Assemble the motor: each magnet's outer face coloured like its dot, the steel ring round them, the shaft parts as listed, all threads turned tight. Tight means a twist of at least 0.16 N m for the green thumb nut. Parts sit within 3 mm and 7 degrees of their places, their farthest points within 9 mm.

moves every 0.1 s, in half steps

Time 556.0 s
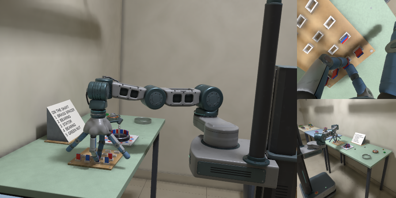C510 R458608521500600500480500402002t500490657i621500641m500510657r379500641e511552555

R500484500i493500505m500492497r507500505
R498472504i493500505r507500505
R501462509i493500505m500491495r507500505
R504458528503498499500t500505497i493500505m500491495r507500505
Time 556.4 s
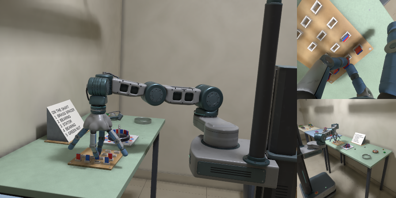C510 R458603522500600500480500402002t500490658i612500647m500511658r388500648e511547556

R510460554505498498500i493500505r507500505
R514470577507500499500
R517482596507500499500
R518490603510500497500i499500500r499500499
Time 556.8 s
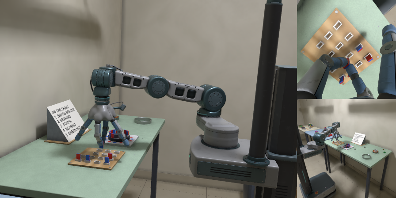C510 R461596536500600505480505402002t500490657i606500652m500511658r394500652e515540563

R518496605510500496500e528498544
R518500605510500496500e533506541
R520500605510500497500i497500501r502500501
R520500605512500498500
